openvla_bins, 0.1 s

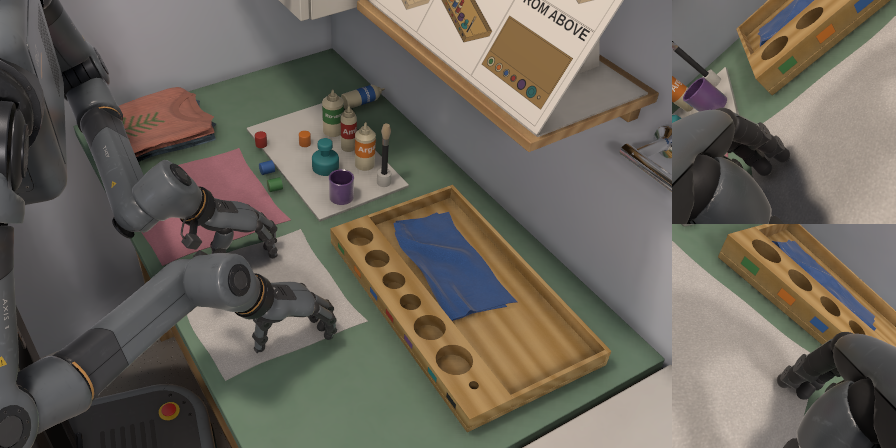R -74 172 1226, 0 72 69, 87 -34 35, 87, tips 17 -5 124, 28 97 126, 6 99 124, -17 99 121. L -163 59 1352, 1 72 70, -88 34 -34, 87, tips 17 5 124, 28 -99 125, 6 -99 124, -17 -99 121. Camera 991, -1 -72 -69

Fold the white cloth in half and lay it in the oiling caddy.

128 128 128 128 128 128 232 128 128 128 128 128 128 128 128 128 128 128 128 128 129 129 128 128 128 233 128 128 128 128 128 128 128 128 128 128 128 128
